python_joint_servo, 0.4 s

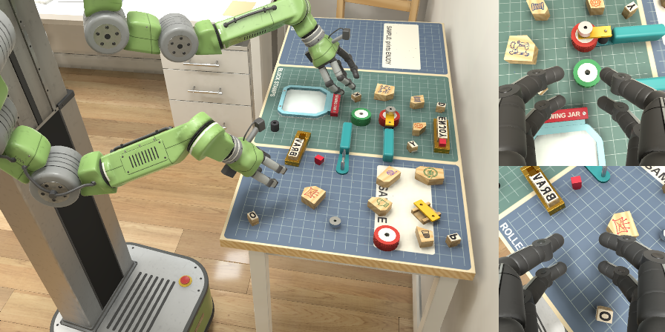R joints -24 -16 37 89 49 -90 83, 486 82 98, 35 55 -76, 85 -53 0, 36, tips 18 -26 146, 18 26 147, -18 27 147, -18 -26 147. L joints 35 -10 67 43 46 -81 76, 594 454 114, 62 0 -79, 1 -100 0, 37, tips 18 26 147, 18 -27 147, -18 -27 147, -18 27 146. Torso joints 758. Base. Camera 776 -738 916, -28 68 -68, 94 33 -6
right.servo_j([-0.416, -0.287, 0.652, 1.554, 0.848, -1.565, 1.453])
right.gripper.move(0.036)
right.move_thumb(0.018, -0.026, 0.146)
right.move_index(0.018, 0.026, 0.147)
right.move_middle(-0.018, 0.027, 0.147)
right.move_ring(-0.018, -0.026, 0.147)
left.servo_j([0.619, -0.174, 1.164, 0.753, 0.799, -1.416, 1.326])
left.gripper.move(0.037)
left.move_thumb(0.018, 0.026, 0.147)
left.move_index(0.018, -0.027, 0.147)
left.move_middle(-0.018, -0.027, 0.147)
left.move_ring(-0.018, 0.027, 0.146)
torso.move(0.758)
base.move(0.000, 0.000, 0.000)

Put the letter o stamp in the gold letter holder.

right.servo_j([-0.303, -0.443, 0.649, 1.669, 0.774, -1.491, 1.481])
right.gripper.move(0.037)
right.move_ring(-0.018, -0.027, 0.146)
left.servo_j([0.619, -0.172, 1.162, 0.751, 0.797, -1.415, 1.326])
left.move_thumb(0.018, 0.027, 0.147)
left.move_ring(-0.018, 0.028, 0.147)
